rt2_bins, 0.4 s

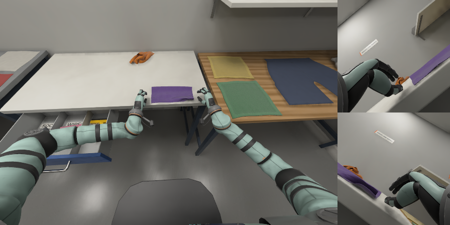R 595 -201 848, 80 31 -51, 54 0 84, 18, tips 12 24 104, 17 55 105, 4 55 105. L 594 99 848, 83 -17 -52, -53 0 -85, 18, tips 12 -24 104, 18 -54 105, 4 -55 105. Base. Head -3 45. Camera 164 -5 1311, 57 -4 -82, -5 -100 1

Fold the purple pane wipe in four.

0 129 122 139 124 148 123 172 128 125 128 128 131 128 128 131 128 127 144 136 131 141 131 165 128 131 128 128 125 128 128 124 128 128 128 128 128 128
